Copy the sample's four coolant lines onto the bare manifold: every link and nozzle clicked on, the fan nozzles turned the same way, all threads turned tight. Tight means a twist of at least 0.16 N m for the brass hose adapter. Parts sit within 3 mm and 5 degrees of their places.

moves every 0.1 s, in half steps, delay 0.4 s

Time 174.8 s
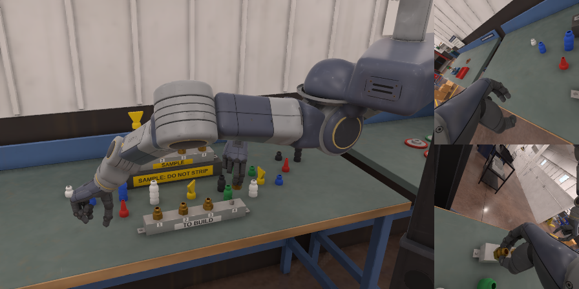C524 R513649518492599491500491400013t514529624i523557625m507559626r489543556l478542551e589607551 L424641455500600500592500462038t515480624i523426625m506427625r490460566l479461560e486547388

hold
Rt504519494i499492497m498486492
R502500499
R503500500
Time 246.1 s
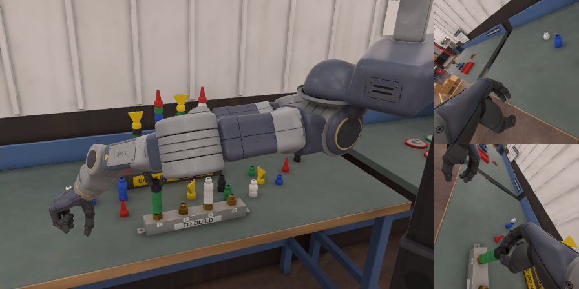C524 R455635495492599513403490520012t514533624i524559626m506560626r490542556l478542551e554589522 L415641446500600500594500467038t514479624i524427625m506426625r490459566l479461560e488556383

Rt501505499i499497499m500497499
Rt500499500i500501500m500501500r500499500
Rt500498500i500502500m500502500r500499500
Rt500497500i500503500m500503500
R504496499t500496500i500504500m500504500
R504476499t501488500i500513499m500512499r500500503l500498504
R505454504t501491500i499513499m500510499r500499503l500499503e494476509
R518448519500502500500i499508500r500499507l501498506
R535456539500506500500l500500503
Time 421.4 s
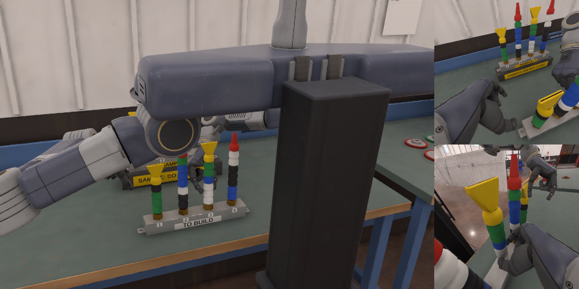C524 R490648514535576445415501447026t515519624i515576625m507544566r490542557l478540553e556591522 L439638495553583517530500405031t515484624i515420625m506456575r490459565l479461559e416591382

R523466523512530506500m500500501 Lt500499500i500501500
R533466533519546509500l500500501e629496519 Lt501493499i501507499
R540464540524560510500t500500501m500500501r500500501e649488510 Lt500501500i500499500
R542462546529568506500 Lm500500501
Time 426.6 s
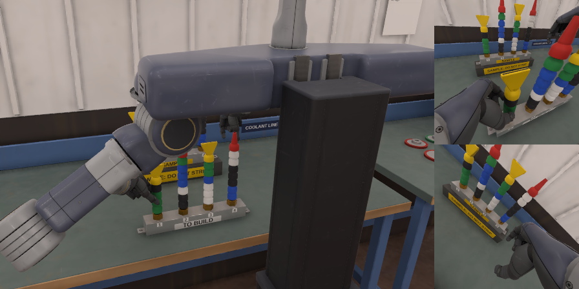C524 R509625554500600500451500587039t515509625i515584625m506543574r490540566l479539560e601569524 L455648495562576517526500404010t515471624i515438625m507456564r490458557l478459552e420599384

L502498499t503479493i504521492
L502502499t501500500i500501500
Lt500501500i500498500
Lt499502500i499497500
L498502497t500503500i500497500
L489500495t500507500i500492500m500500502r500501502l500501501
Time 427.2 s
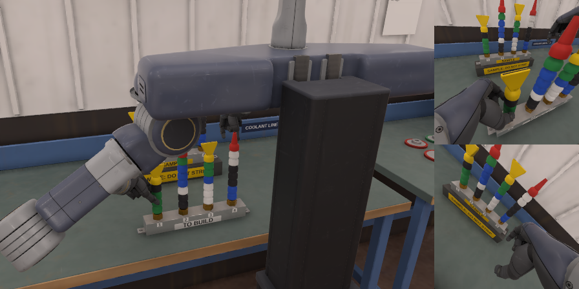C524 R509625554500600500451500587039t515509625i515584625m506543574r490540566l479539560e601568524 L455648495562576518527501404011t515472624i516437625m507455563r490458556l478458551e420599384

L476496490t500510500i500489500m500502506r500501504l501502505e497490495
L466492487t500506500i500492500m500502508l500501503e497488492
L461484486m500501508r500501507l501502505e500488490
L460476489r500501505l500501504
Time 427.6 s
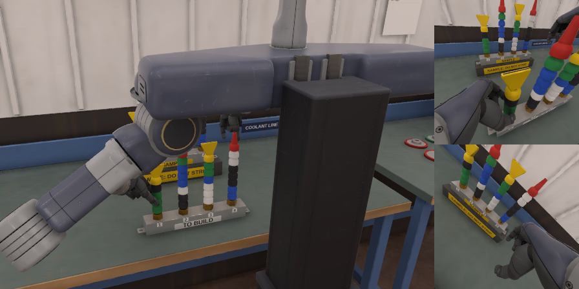C524 R509625554500600500451500587039t515509625i515584625m506543574r490540566l479539560e601569525 L454648495562576517526500404018t515476625i515432625m507455564r490458557l478458551e420599383

L472474502500504500500m500500503r500501505
L483476522500512500500
L481478550500522500500l501500501
L475480576500534500500
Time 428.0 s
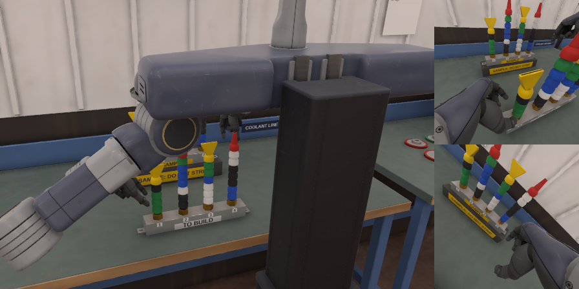C524 R509625554500600500451500587039t515509625i515584625m506543574r490540566l479539560e601568524 L445645493562577517526500404027t515483624i515425625m507457573r490460564l479461557e420596381

L474480594498546501500e444492647
R502500499 L475478603498552501500l500500501e455478672
L489476596500556500500e477472675
L508478580502560499500e501468671
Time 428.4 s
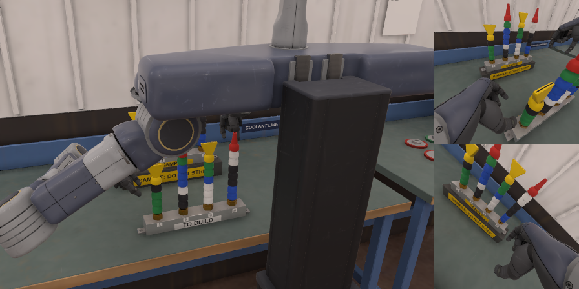C524 R509625554500600500451500587039t515509625i515584625m506543574r490540566l479539560e601568524 L440640502564577506510500400027t515483624i515425625m507457574r490460566l479461559e412597396

L527478562503562500500e519464663
L554478535501568502500
L582478506500572500500
L603482476498572501500
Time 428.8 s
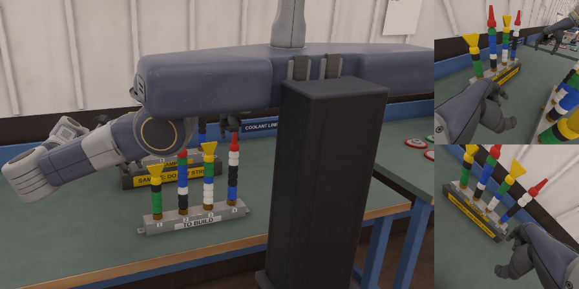C524 R509625554500600500451500587039t515509625i515584625m506543574r490540566l479539560e601569524 L437636522561576478467500406027t515482624i515425625m507457574r490460566l479461560e407591433

L608484456500564503500e529490551
L597490451501552502500e519494531
L577498456500538500500e516500523
L551508469500524500500
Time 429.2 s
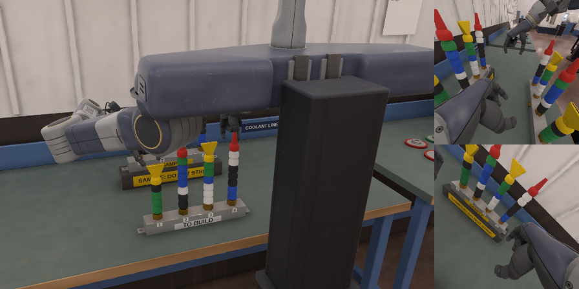C524 R509625554500600500451500587039t515509625i515584625m506543574r490540566l479539560e602568524 L452632524541576451423500436027t515482624i515425625m507457574r490460566l479461560e415585458

L532516475500514500500
L521520471
L517520461
L514516458
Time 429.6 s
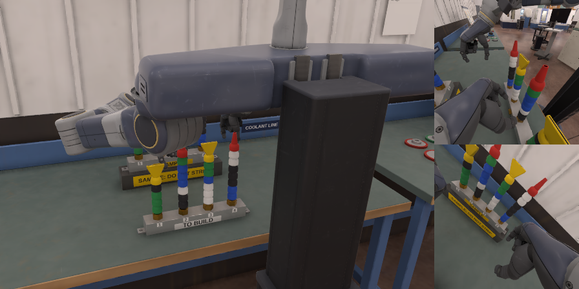C524 R510625554500600500451500587039t515509625i515584625m506543574r490540566l479539560e602569524 L469631514523577441407500463027t515482624i515425625m507457574r490460566l479461560e418585463

L513510464e489508478
L509504474
L506500484
L503500490
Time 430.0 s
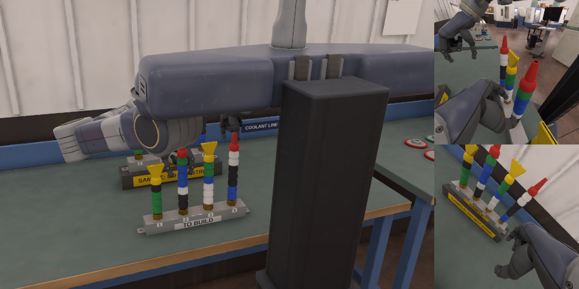C524 R509625554500600500451500587039t515509625i515584625m506543574r490540566l479539560e602569524 L473636507522577440406500465027t515482624i515425625m507457574r490460566l479461560e416590457

hold
L500498497
hold
hold
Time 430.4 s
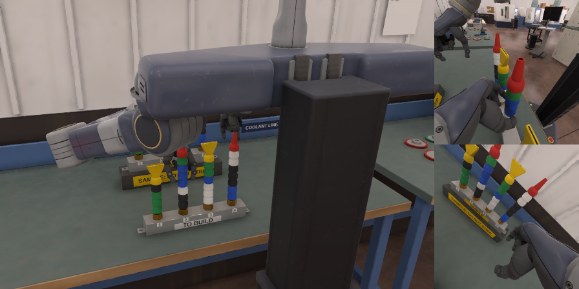C524 R509625554500600500451500587039t515509625i515584625m506543574r490540566l479539560e601568524 L474636503522577440406500465027t515482624i515425625m507457574r490460566l479461560e415590454

L501498494499502498500t501498500i500502500
L503498493t501495500i500505500
Lt500495500
L500498497t500495500i500505500
L500498497t500496500i500505500
Lt500496500i500505500
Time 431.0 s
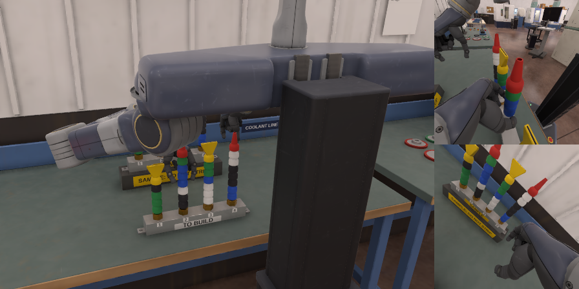C524 R509625554500600500451500587039t515509625i515584625m506543574r490540566l479539560e601568524 L474636503522576439406500466026t515482625i515425625m507457574r490460566l479461560e415590454

Lt500495500i500505500
Lt500495500i500505500
Lt500495500i500505500
Lt500493498i501508498
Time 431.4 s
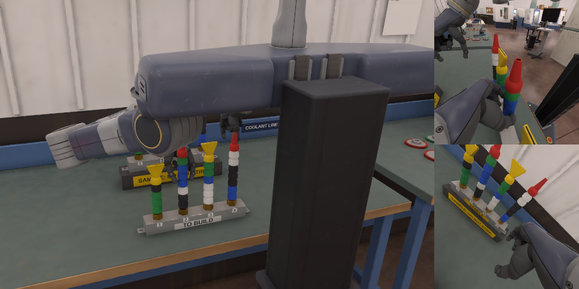C524 R509625554500600500451500587039t515509625i515584625m506543574r490540566l479539560e601568524 L474636503522576439406500466017t515476625i515432626m507457574r490460566l479461560e415590454

Lt502477492i504523491m500500498r500500498l500500498
Lt504464484i507535482m500500497r500500497
Lt505460481i507537479m500500497l501500497
Lt505460481i507538479m500500497r500500497
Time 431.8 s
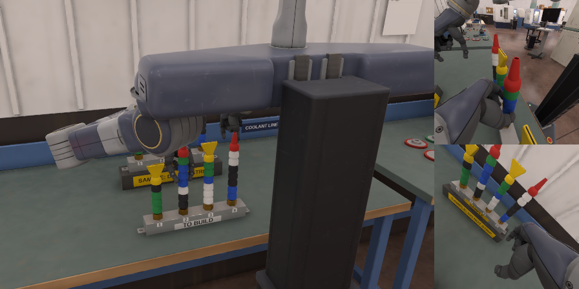C524 R509625554500600500451500587039t515509625i515584625m506543574r490540566l479539560e601568524 L474636503522576439406500466012t515473625i515435626m507457574r490460566l479461560e415590454

Lt505461481m500500497r500500497l501499497
Lm500500497
Lm500500497r500500497l500500498
L500500497m500500497r500500497l500500498
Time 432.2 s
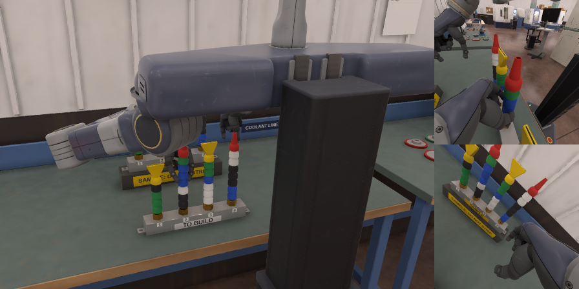C524 R509625554500600500451500587039t515509625i515584625m506543574r490540566l479539560e601568524 L474636503522576439406500466008t515470624i515437625m507457571r490460563l479461557e415590454

L500502497
L499504498m500500497r499499498l500499498
L498508497
L498512497502500499500
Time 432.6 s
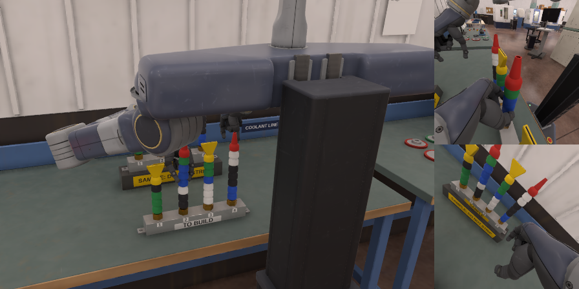C524 R509625554500600500451500587039t515509625i515584625m506543574r490540566l479539560e601568524 L474636503522576439406500466008t515470624i515437625m507456567r491460560l479460554e415590454

L498514497m500499498r500499499l500499498
L498514497
hold
Lm500499500r500499499
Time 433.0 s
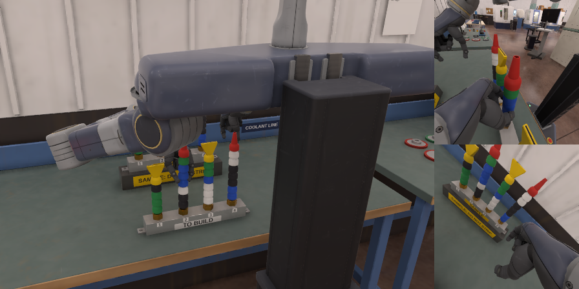C524 R510625554500600500451500587039t515509625i515584625m506543574r490540566l479539560e601568524 L474636502523576440406502466008t516470624i516437625m507456564r490459558l479459552e415591454

hold
hold
L497514495
L494516495t501463482r500499499
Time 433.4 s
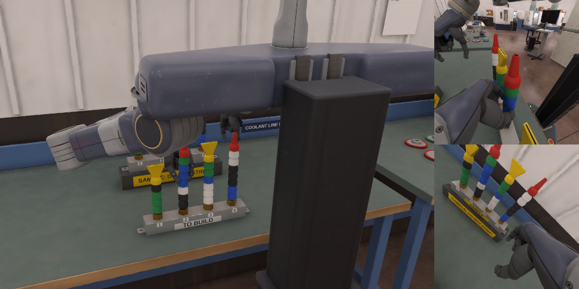C524 R510625554500600500451500587039t515509625i515584625m506543574r490540566l479539560e601568524 L474636503524576440406502466008t518470624i516437625m507455563r490459557l478458551e415591454

L494518495
L495522493t502462481
L495524493
L494526495
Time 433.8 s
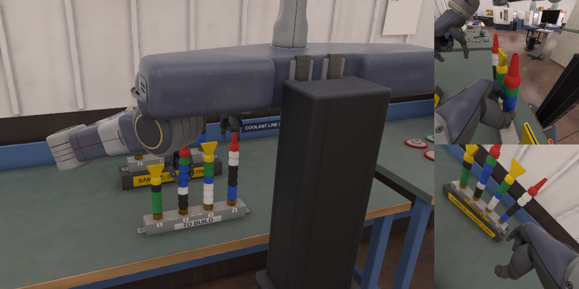C524 R510625554500600500451500587039t515509625i515584625m506543574r490540566l479539560e601568524 L474636503524576440406502466009t518469624i516436625m507455563r490458556l478458551e415591454

hold
hold
hold
L495514493
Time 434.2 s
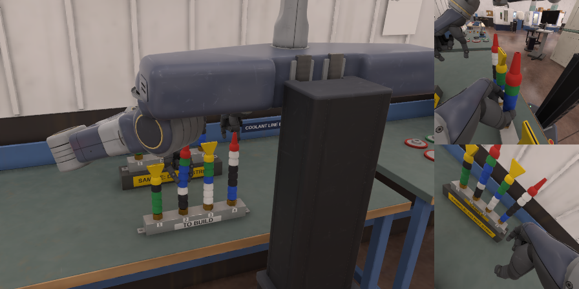C524 R510625554500600500451500587039t515509625i515584625m506543574r490540566l479539560e601568524 L474637503524576440406503466008t520468623i516435625m507455563r490457556l478458550e415592454

L497506495
L498502497
L499498496
L499498496500500503500
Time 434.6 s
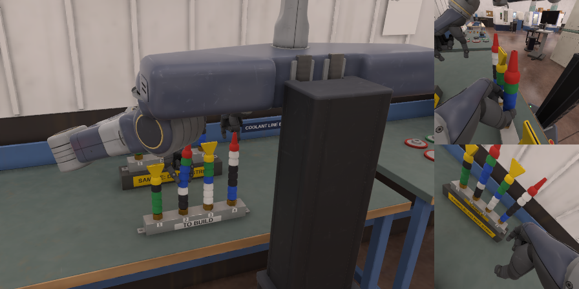C524 R510625554500600500451500587039t515509625i515584625m506543574r490540566l479539560e601569524 L474637503524576440406503466008t521468623i515435625m507455563r490457556l478458550e415592454

hold
hold
L498502497502500496500
L498502497505500489500e499506491
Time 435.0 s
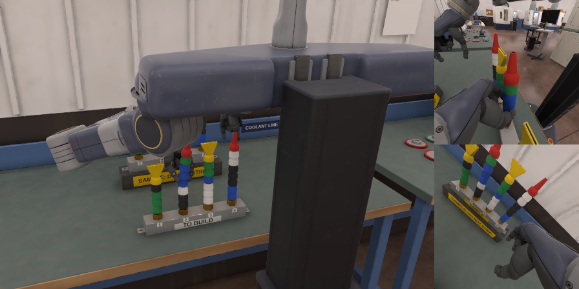C524 R509625554500600500451500587039t515509625i515584625m506543574r490540566l479539560e601568524 L474636502523576440406502466008t519468623i515435625m507455563r490457556l478458550e415591454

L495500496506500488500
L495500496505500489500t502464482
L499500498503500493500
hold
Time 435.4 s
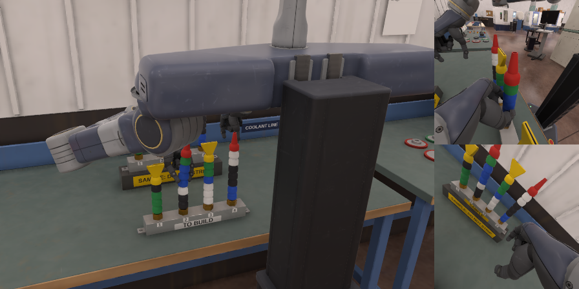C524 R509625554500600500451500587039t515509625i515584625m506543574r490540566l479539560e601568524 L474636502526576441406506466008t519468623i515435625m507455563r490457556l478458550e415592453

L500498497
hold
Lt502472488i506531487
L500500497500498500500t501490497i502511497
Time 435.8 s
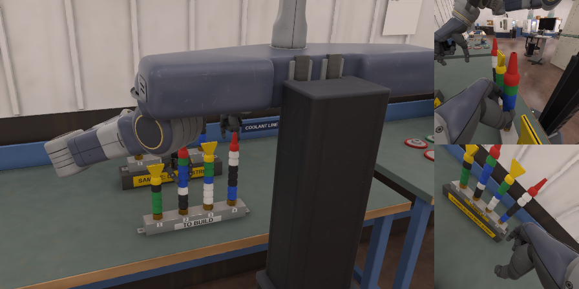C524 R509625554500600500451500587039t515509625i515584625m506543574r490540566l479539560e601568524 L474637502530576443407511466008t519468623i515435625m507455563r490457556l478458550e415594451

Lt500501500i500499500
L500498497500500500500t500502500i500498500
Lt500503500i500497500
Lt500503500i500497500
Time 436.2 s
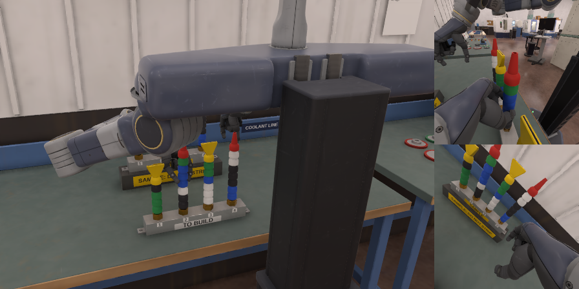C524 R509625554500600500451500587039t515509625i515584625m506543574r490540566l479539560e601568524 L474636502530576443407511465009t519469623i515435625m507455563r490457556l478458550e415594451

L502498499t498511500i500491500m500501505r500502504l500501503
L502492499498500504500t497509501i500493500m500501506r500501503
L504484499497500507500i500496500m499500506r500502507l501502506
L506478498497500510500m499500506r500501504l500501503
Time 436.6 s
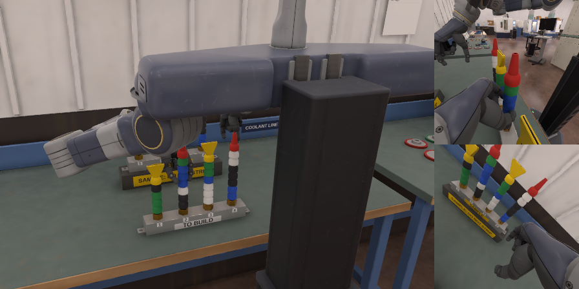C524 R509625554500600500451500587039t515509625i515584625m506543574r490540566l479539560e601568524 L473636502530576443407511465014t519472624i515431626m507455563r490457556l478458550e415594451

L504476499498500511500t498500500i500501500m500501505
L504480499497500510500t499500500m500500502r500500502l501501503
L504484499497500507500m500500502l501501503
L503490500498500504500r500500502
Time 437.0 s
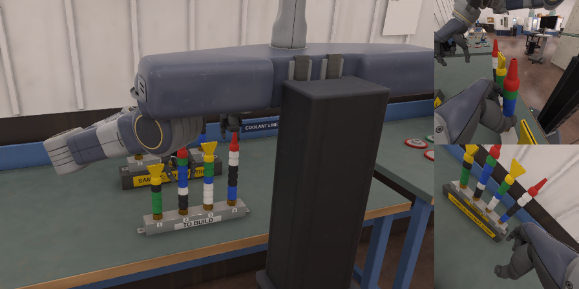C524 R509625554500600500451500587039t515509625i515584625m506543574r490540566l479539560e601568524 L474633502527576441406506465026t516481624i515425626m506455570r490460562l479460556e414591452

L502494499r500500502l500500502
hold
Lm500500501r500500502
hold
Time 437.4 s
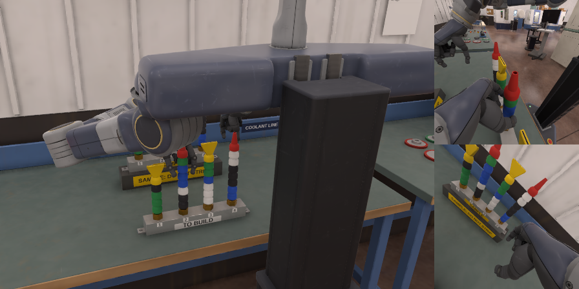C524 R509625554500600500451500587039t515509625i515584625m506543574r490540566l479539560e602568524 L474630503523577440406500465025t515481624i515425626m506456573r490460564l479461558e414588454

hold
L499500498t500495500i500506500
hold
Lt500495500i500506500
Lt500496500i500506500
Lt500496500i500506500
